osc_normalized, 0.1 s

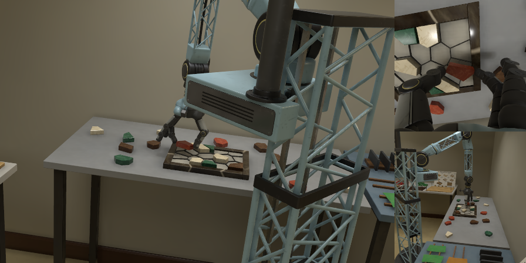R 559 -144 71, 4 2 -100, 86 51 4, 66, tips 0 -46 176, 30 98 175, 0 43 178, -30 95 177. Base. Camera -647 968 681, 68 -66 -33, -67 -74 11

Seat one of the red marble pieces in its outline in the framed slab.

[0.003, -0.003, -0.020, 0.000, 0.006, -0.007, 0.33, 0.000, 0.000, 0.000, 0.000, 0.000, 0.000, 0.000, 0.000, 0.000, 0.000, 0.000, 0.000, 0.000, 0.000, 0.000]
